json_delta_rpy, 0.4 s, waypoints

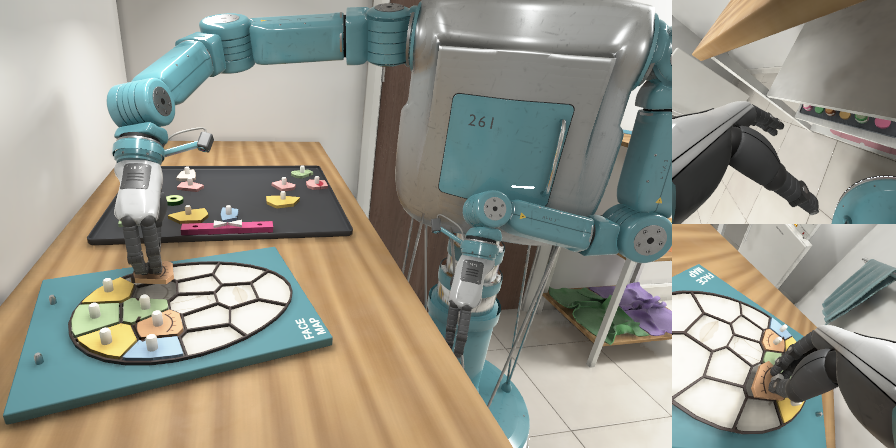R 543 -445 863, 0 0 -100, 90 43 0, 4, tips 15 36 125, 24 55 126, 7 55 125. L 269 -21 681, -13 0 -99, -99 0 13, 96, tips 15 12 123, 21 -106 124, 4 -106 125. Base. Camera 975 -53 1181, -87 -26 -42, -31 95 6

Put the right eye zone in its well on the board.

{"right": {"position": {"x": 5.1, "y": 4.0, "z": -10.2}, "rotation": {"roll": -0.3, "pitch": -0.2, "yaw": -0.5}, "grip": 0.00, "thumb": {"thumb_x": 0.4, "thumb_y": 7.6, "thumb_z": -2.1}, "index": {"index_x": -1.1, "index_y": -3.9, "index_z": -1.3}, "middle": {"middle_x": -0.3, "middle_y": -4.0, "middle_z": -1.8}}, "left": {"position": {"x": -0.2, "y": -0.2, "z": 0.3}}, "base": {"forward": -0.1, "left": 0.0, "turn_left": 0.0}}
